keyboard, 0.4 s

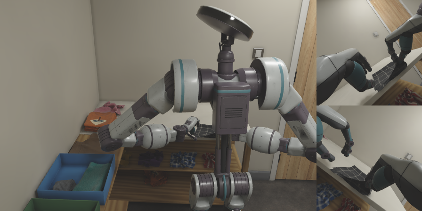R 400 961 1744, -8 79 60, -12 -61 78, 0, tips 21 46 154, 29 64 155, 6 64 155. L 248 943 1742, 33 71 63, -32 71 -63, 30, tips 21 -33 153, 30 -83 154, 6 -83 154. Base. Camera 1815, 0 41 91, 100 0 0

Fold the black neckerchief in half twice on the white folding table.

R> d10 r1 s3 i4 e1
